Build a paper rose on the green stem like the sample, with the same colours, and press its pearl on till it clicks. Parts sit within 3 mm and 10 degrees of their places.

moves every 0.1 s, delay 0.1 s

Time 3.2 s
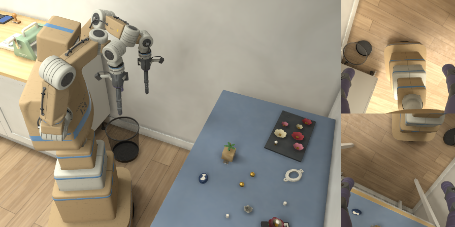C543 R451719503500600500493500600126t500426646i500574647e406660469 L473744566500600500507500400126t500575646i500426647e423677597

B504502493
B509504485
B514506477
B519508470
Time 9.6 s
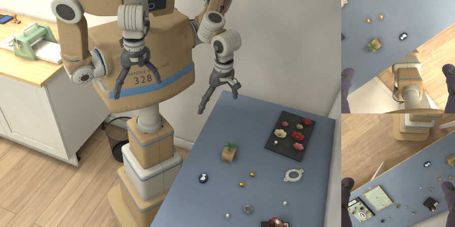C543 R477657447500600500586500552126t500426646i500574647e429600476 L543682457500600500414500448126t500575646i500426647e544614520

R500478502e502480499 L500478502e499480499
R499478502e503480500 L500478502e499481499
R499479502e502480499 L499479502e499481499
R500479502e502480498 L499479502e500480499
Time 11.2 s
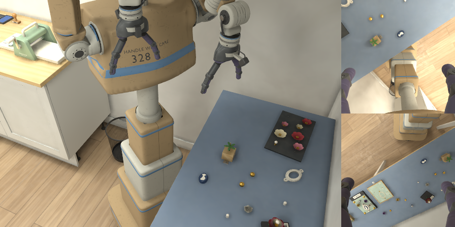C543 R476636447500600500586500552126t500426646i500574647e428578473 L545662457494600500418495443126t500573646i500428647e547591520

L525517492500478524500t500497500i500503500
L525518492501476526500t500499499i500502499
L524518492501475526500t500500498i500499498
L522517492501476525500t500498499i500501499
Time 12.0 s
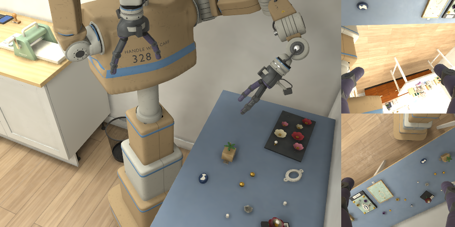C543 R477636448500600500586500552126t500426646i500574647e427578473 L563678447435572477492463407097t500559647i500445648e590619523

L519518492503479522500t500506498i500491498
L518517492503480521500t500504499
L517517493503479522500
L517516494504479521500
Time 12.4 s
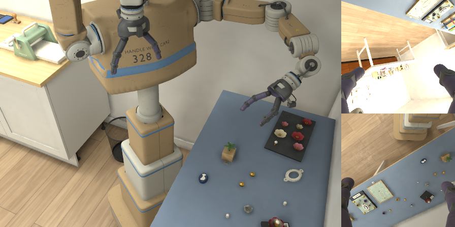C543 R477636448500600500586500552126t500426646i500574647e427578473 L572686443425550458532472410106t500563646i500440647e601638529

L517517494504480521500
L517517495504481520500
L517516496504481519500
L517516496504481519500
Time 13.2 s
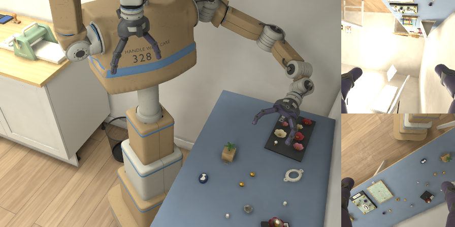C543 R477636448500600500586500552126t500426646i500574647e427578473 L590701437443515419581523446109t500563646i500438647e604674546

L516515501504481519500
L517514503504481520500
L517513504503482520500
L516513505503482520500
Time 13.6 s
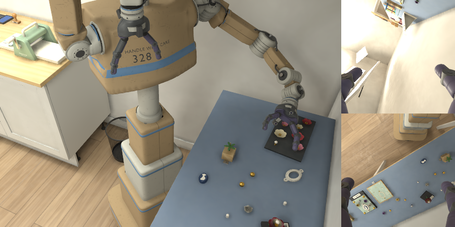C543 R477636448500600500586500552126t500426646i500574647e427578473 L598707438461507408582547469109t500563646i500438647e601683553

L516513506503481521500
L516513507502481522500
L515513508501481522500
L515512510501481523500
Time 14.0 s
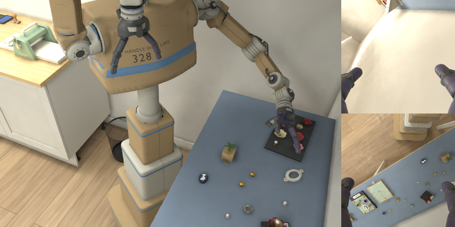C543 R477636448500600500586500552126t500426646i500574647e427578473 L607714440490502401565576495109t500563646i500438647e593696562

L515511512501480524500
L515511514501480523500
L515511515500480524500
L514510515499480524500
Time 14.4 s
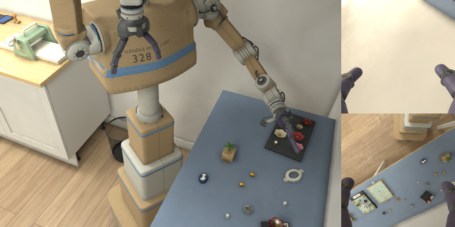C543 R477636448500600500586500552126t500426646i500574647e428578473 L615719445514505401538592510109t500563646i500438647e587702567

L514510517499480525500
L513509519498480525500
L513509521497480525500
L513508522497479525500
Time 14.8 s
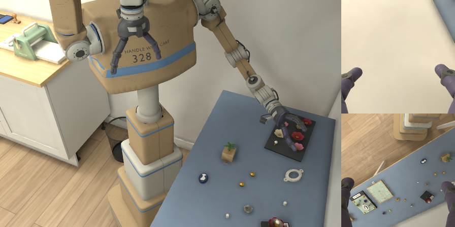C543 R477636448500600500586500552126t500426646i500574647e428578473 L623725454542515410492599512109t500563646i500438647e576710571

L512508523497479525500
L511507525496479525500
L511507526496479524500e486507499
L510506527495479524500
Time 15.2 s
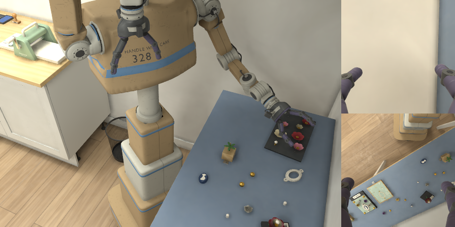C543 R477636448500600500586500552126t500426646i500574647e428578473 L628729464558528423457590501109t500563646i500438647e570713572

L510506529495479524500
L509506530495479523500
L509505531494478522500
L508505532493478522500
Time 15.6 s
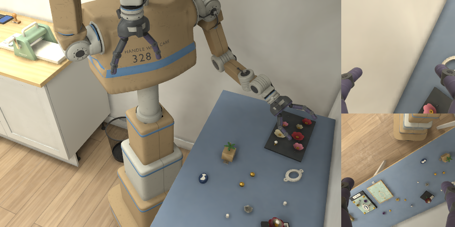C543 R477636448500600500586500552126t500426646i500574647e428578473 L634733479567547443430565472109t500563646i500438647e562716571

L507505533493478521500
L506504534493478521500
L506504536493477521500
L506504537493477520500
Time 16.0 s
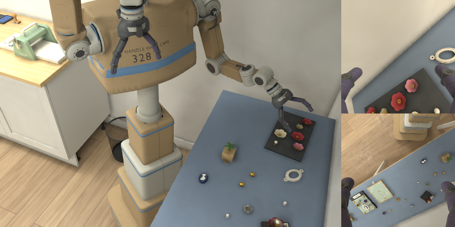C543 R477636448500600500586500552126t500426646i500574647e428578473 L637736494565564458427537442109t500563646i500438647e556719568

L506504538493476520500
L505504537492477519500
L504503537492477518500
L503501530494481514500
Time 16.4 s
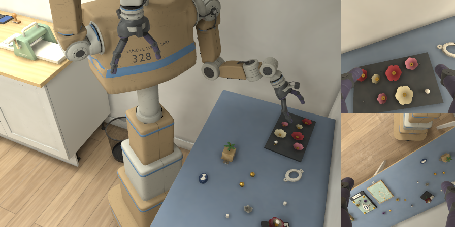C543 R477636448500600500586500552126t500426646i500574647e428578473 L639739509557576470442512419109t500563646i500438647e552719561

L503500522496486511500
L502499511498493506500
L500498504
L499498501
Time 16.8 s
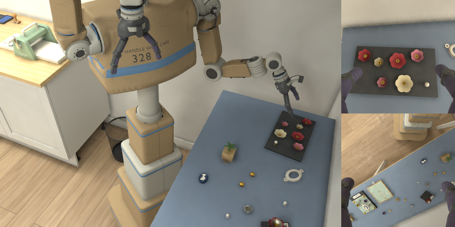C543 R477636448500600500586500552126t500426646i500574647e428578473 L640740517551582474456499410109t500563646i500438647e554719558

hold
hold
hold
L499497501
L499496501
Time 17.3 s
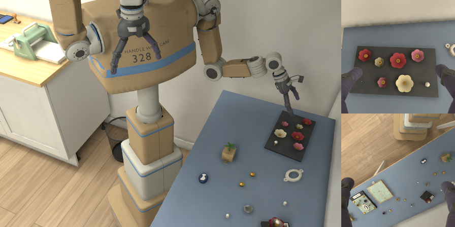C543 R477636448500600500586500552126t500426646i500574647e428578473 L640740517551582475456500410109t500563646i500438647e554719558

hold
hold
hold
L499500500500497500500t500486500i500512500
L501502499500494500500
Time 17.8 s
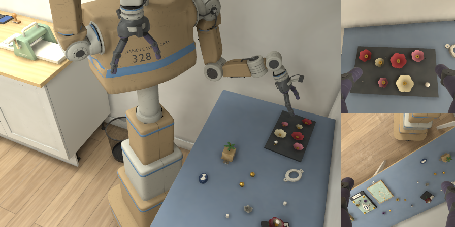C543 R477636448500600500586500552126t500426646i500574647e428578473 L640739517551582475456500410109t500563646i500438647e554719558

L503505498500492500500i500512500
L504507497500490501500t500496500i500512500
L505509496500487501500t500498500i500505500
L506510495500485501500t500497500i500505500
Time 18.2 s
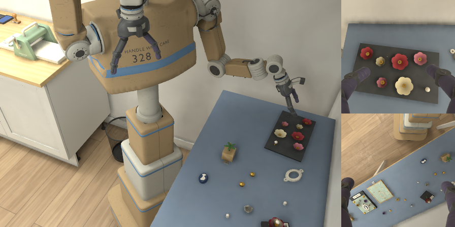C543 R477636448500600500586500552126t500426646i500574647e428578473 L642743516554583483469500405079t500550646i500453647e563716566

L506512495500484501500t500494500i500504500
L506513495500483502500t500501500i500507500
L507514496500483502500t500491499i500521497
L507515496500484501500t500498500i500501500
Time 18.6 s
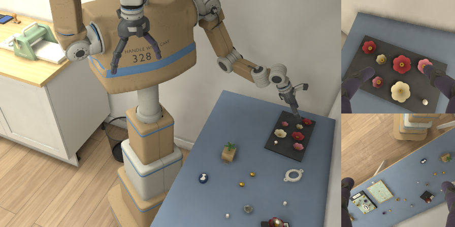C543 R477636448500600500586500552126t500426646i500574647e428578473 L645748514555584495491500400071t500546646i500458647e572713566

L507516495500484501500t500497500
L507518495500484501500i500490501
L506521495500485501500
L506524496499486501500e501493470
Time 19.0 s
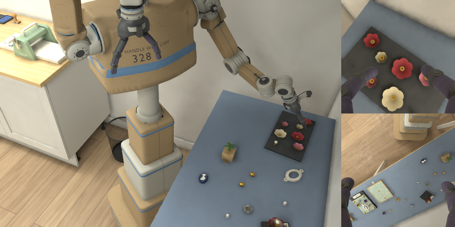C543 R477636448500600500586500552126t500426646i500574647e428578473 L650758512552585510518500402067t500543646i500460647e577709554

L505527497499488501500e500492471
L503527498499490501500e499492472
L500523498e499493478
L499517499500498500500e500495486
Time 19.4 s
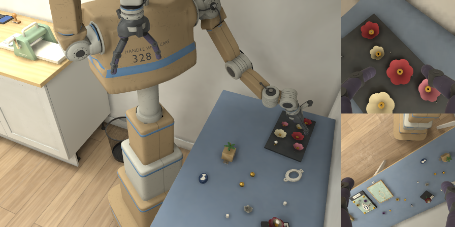C543 R477636448500600500586500552126t500426646i500574647e427578473 L652769511548586518534500406068t500543646i500458647e576706545

L498508500
hold
hold
hold
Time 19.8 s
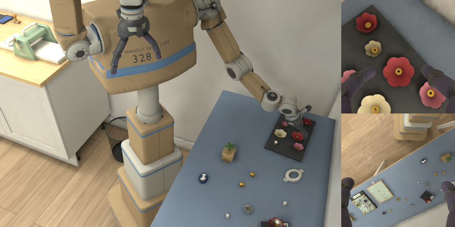C543 R477636448500600500586500552126t500426646i500574647e428578474 L652774511548586519536500407068t500543646i500458647e576705541

hold
L499505501
L499511501
L499513501
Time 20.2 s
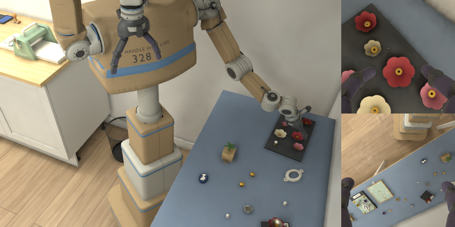C543 R477636448500600500586500552126t500426646i500574647e428578473 L652777511548586519536500407068t500543646i500458647e576705540

L499511501
L498508501
L498504500
L498501501
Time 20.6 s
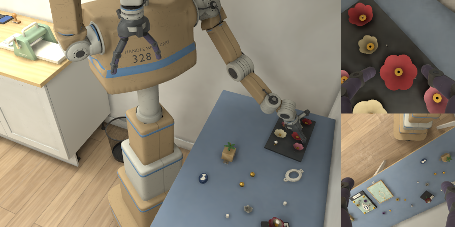C543 R477636448500600500586500552126t500426646i500574647e428578473 L653781511548586519536500407068t500543646i500458647e577703538

hold
hold
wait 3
L497497501
hold
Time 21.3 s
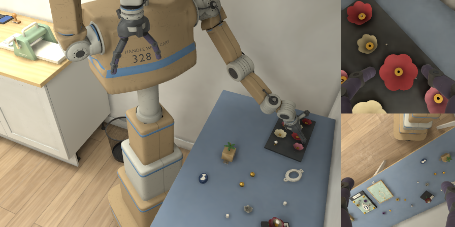C543 R477636448500600500586500552126t500426646i500574647e428578474 L653782511548586519536500407068t500543646i500458647e577703537

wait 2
Lt500495500i500505500
hold
Lt500495500i500505500
Lt500495500i500505500
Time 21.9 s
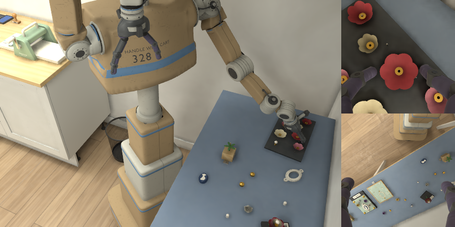C543 R477636448500600500586500552126t500426646i500574647e428578473 L652782511548586519536500407060t500539646i500462647e576703538

Lt500495500i500505500
Lt500495500i500505500
Lt500499500i500503500
hold
L498496501
L498495501
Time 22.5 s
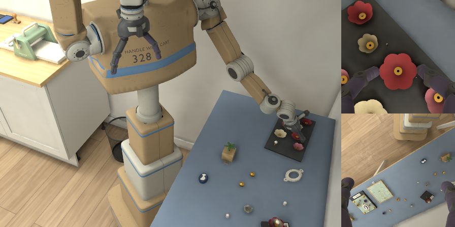C543 R477636448500600500586500552126t500426646i500574647e428578473 L652781511548586519536500407055t500536646i500464647e576703538

L499493501
L499489501
L497480500
L495470499500501500500
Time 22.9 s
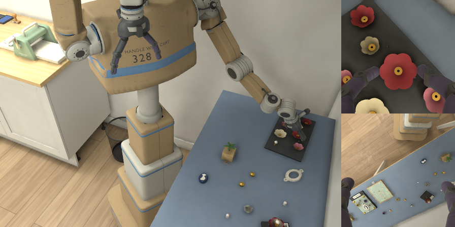C543 R477636448500600500586500552126t500426646i500574647e428578474 L652777511548586518536500407055t500536646i500465647e576705540

L487464497500504499500
L474462492500508499500e499510525
L462468487501511500500e502506526
L456475484501513500500e506502523
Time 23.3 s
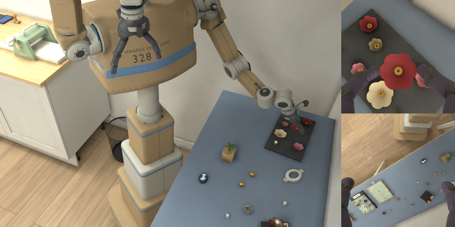C543 R477636448500600500586500552126t500426646i500574647e428578474 L645764508550585514528499404055t500536646i500465647e575709548

L452482482500514500500e508499520
L450487482500515501500
L449490482501515501500
L449493482501515501500
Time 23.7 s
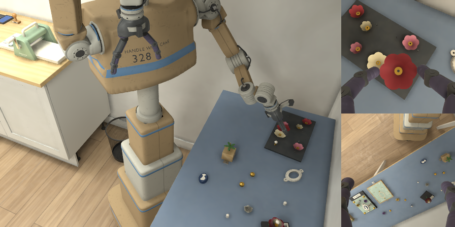C543 R477636448500600500586500552126t500426646i500574647e428578473 L622757499552585502503500400055t500536646i500465647e580707559

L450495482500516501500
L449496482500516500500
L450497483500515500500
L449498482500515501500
